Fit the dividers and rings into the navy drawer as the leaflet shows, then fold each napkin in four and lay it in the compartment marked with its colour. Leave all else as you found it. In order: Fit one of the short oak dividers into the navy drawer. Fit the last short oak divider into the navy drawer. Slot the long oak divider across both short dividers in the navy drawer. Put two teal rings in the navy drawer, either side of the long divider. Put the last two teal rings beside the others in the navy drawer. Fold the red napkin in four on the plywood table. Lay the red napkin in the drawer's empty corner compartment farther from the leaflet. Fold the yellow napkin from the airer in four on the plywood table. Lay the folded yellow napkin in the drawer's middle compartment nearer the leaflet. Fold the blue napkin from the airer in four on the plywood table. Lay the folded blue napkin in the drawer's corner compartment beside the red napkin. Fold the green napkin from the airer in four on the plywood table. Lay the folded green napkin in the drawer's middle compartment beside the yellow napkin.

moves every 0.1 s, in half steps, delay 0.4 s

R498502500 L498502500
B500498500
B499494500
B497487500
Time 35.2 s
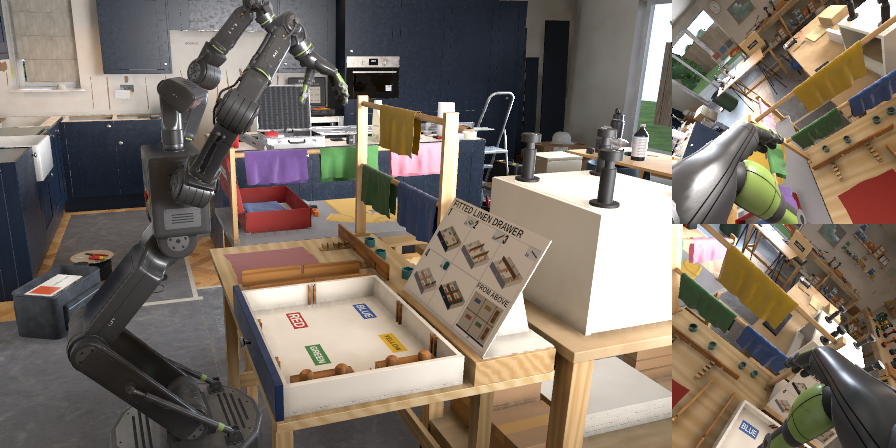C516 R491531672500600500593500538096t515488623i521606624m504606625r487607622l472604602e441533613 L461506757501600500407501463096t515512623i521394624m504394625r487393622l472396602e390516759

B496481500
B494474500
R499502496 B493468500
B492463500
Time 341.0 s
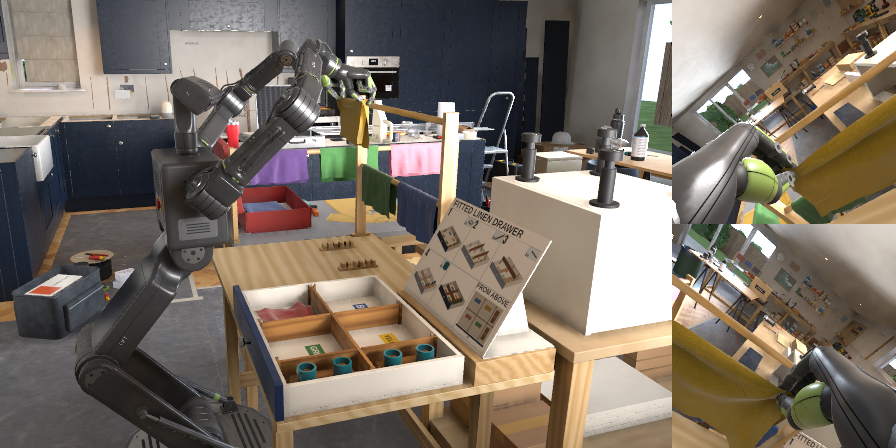C516 R522534699536593512588462529000t514546621i518556626m502551623r490543556l478542550e478532617 L503533757536593512412538471000t518457623i523446626m505455622r490457556l478458551e409540777

hold
hold
B498500500
B490498500
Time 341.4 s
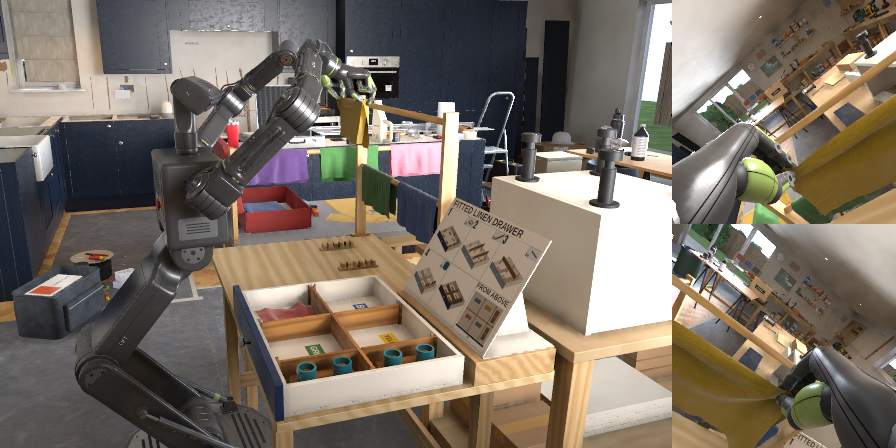C516 R522534699536593512588462529000t514546621i518556626m502551623r490543556l478542550e478532617 L503533757536593512412538471000t518457623i523446626m505455622r490457556l478458551e409540777

B475494500
B460491499
B451489499
B449489499
L500502500 B455490499
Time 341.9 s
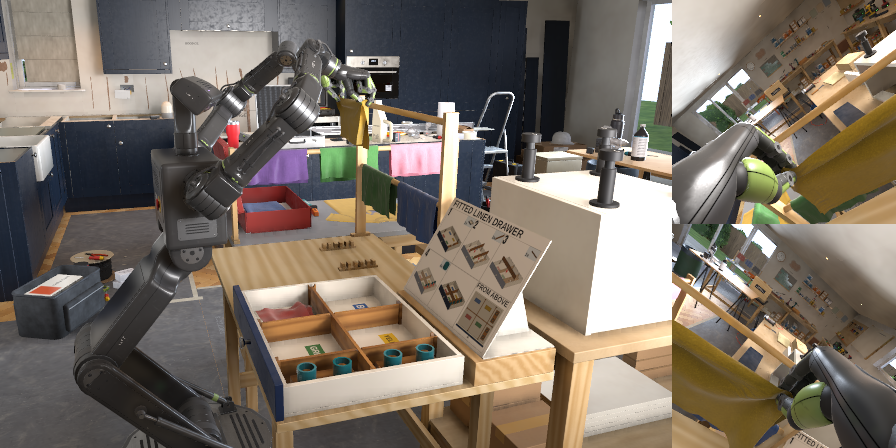C516 R519535696535593511588463529000t514546621i518556626m502551623r490543556l478542550e474532614 L500535754535593512412537470000t518457623i523446626m505455622r490457556l478458551e405540774

B468493499
B485497500
hold
hold
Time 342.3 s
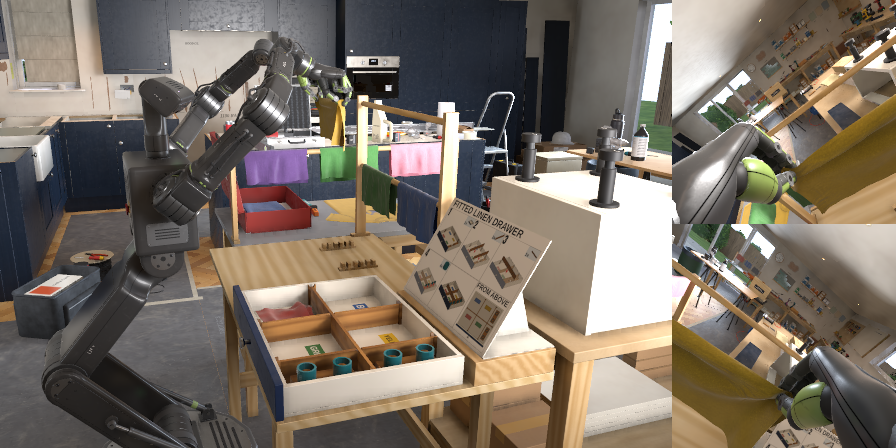C516 R500533683536593512588462529000t514546621i518556626m502551623r490543556l478542550e456532602 L481533741536592512412538471000t518457623i523446626m505455622r490457556l478458551e388540762

hold
hold
hold
hold
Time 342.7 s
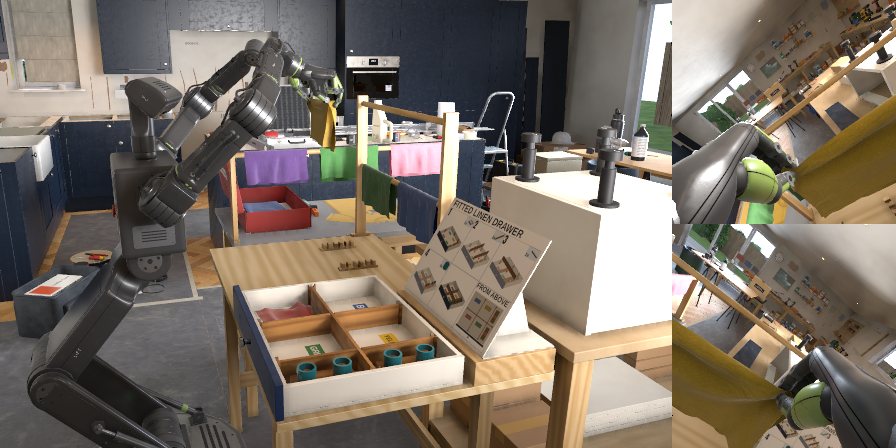C516 R499534682536593511588463529000t514546621i518556626m502551623r490543556l478542550e453532600 L480534740536593512412538471000t518457623i523446626m505455622r490457556l478458551e385540760

hold
hold
hold
hold
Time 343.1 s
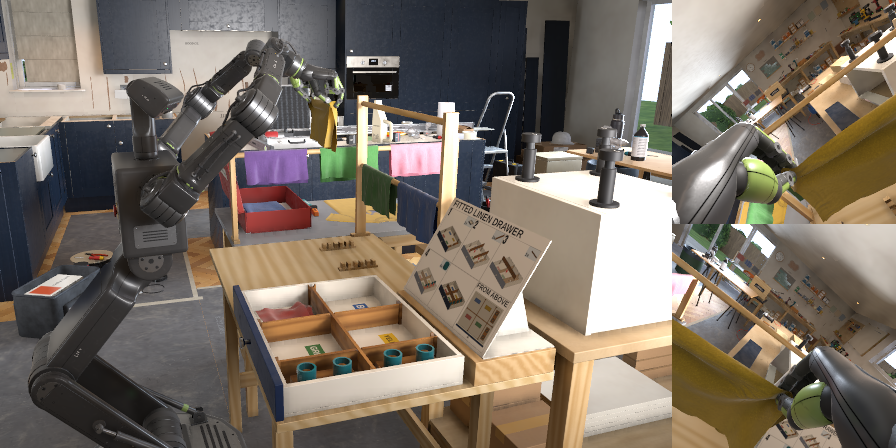C516 R498534682536593511588463529000t514546621i518556626m502551623r490543556l478542550e453532600 L480534739536593512412538471000t518457623i523446626m505455622r490457556l478458551e385540760

hold
hold
hold
hold
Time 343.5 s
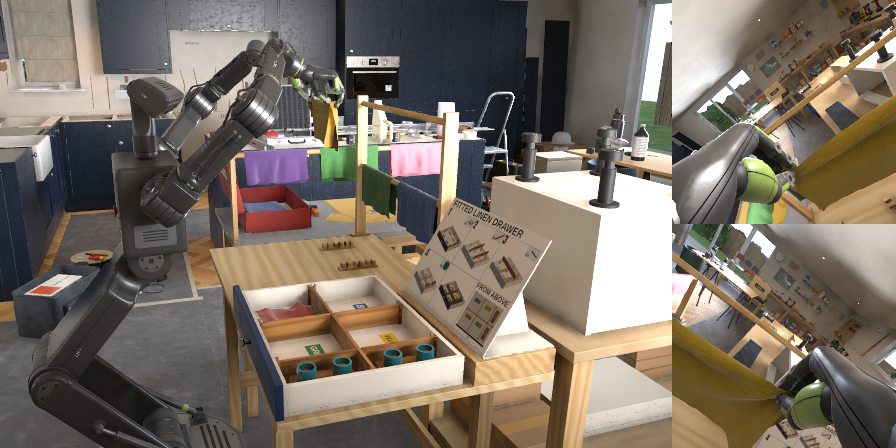C516 R498534682536593511588463529000t514546621i518556626m502551623r490543556l478542550e453532600 L480534739536593512412538471000t518457623i523446626m505455622r490457556l478458551e385540760

hold
hold
hold
hold
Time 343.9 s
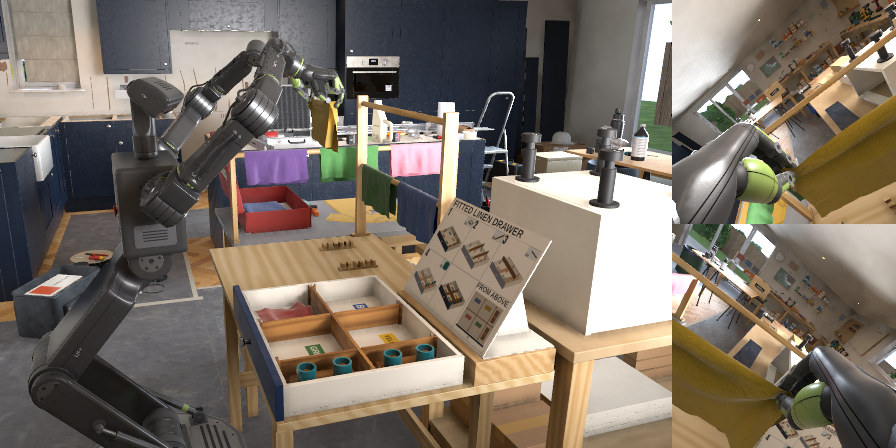C516 R498534682536593511588463529000t514546621i518556626m502551623r490543556l478542550e453532600 L480534739536593512412538471000t518457623i523446626m505455622r490457556l478458551e385540760

hold
hold
hold
hold
